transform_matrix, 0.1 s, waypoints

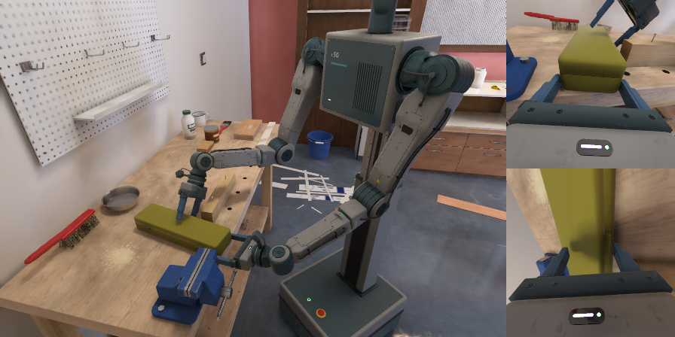R 699 -193 59, 52 33 -79, -67 -42 -61, 76. L 634 -24 16, 52 -84 -16, -85 -53 0, 99. Camera 909 652 737, -44 -75 -50, -85 52 -3
right matrix: 0.531 -0.671 0.518 0.699 -0.847 -0.415 0.332 -0.193 -0.008 -0.615 -0.789 0.059; gripper: 0.076
left matrix: 0.085 -0.847 0.524 0.634 -0.135 -0.531 -0.836 -0.024 0.987 0.000 -0.160 0.016; gripper: 0.099

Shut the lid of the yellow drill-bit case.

right matrix: 0.531 -0.671 0.517 0.689 -0.847 -0.415 0.332 -0.200 -0.007 -0.615 -0.789 0.074; gripper: 0.081
left matrix: 0.085 -0.842 0.532 0.634 -0.138 -0.539 -0.831 -0.025 0.987 -0.003 -0.162 0.016; gripper: 0.110
